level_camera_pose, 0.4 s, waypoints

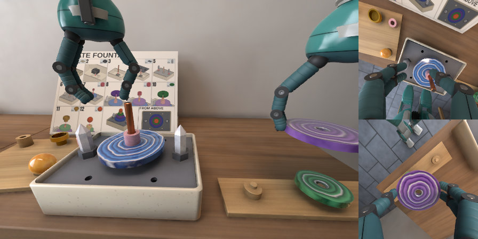R 208 79 181, 0 100 0, -78 0 62, 82, tips 0 -50 145, 12 48 147, -12 49 147. L -137 43 257, -2 100 -1, 95 2 30, 46, tips 0 32 145, 12 -31 147, -12 -31 146. Base. Head -9 21. Camera 209, 0 35 94, 100 0 0
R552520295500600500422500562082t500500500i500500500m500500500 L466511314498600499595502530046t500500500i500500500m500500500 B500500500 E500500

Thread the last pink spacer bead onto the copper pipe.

R528513299501600500411501545067t500518499i500488499m500486499 L447523326499600499570501571046
